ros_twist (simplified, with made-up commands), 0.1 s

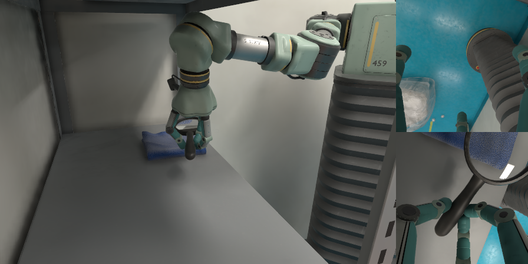R 564 -425 1032, -20 -12 -97, -53 85 1, 14, tips 0 -25 147, 8 7 143, -7 7 142. L 418 142 1151, 0 0 -100, 0 -100 0, 142, tips 0 82 147, 71 -41 147, -71 -41 147. Camera 1093 -154 1275, -84 -42 -34, -44 90 0

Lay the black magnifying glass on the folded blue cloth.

right_twist: {linear: {x: -0.110, y: -0.175, z: -0.005}, angular: {x: 0.00, y: 0.00, z: 0.00}}
right_gripper: {position: 0.000}
right_thumb: {thumb_x: 0.000, thumb_y: 0.000, thumb_z: 0.000}
right_index: {index_x: 0.000, index_y: 0.000, index_z: 0.000}
right_middle: {middle_x: 0.000, middle_y: 0.000, middle_z: 0.000}
left_twist: {linear: {x: 0.000, y: 0.000, z: 0.000}, angular: {x: 0.00, y: 0.00, z: 0.00}}
left_gripper: {position: 0.142}
left_thumb: {thumb_x: 0.000, thumb_y: 0.000, thumb_z: 0.000}
left_index: {index_x: 0.000, index_y: 0.000, index_z: 0.000}
left_middle: {middle_x: 0.000, middle_y: 0.000, middle_z: 0.000}
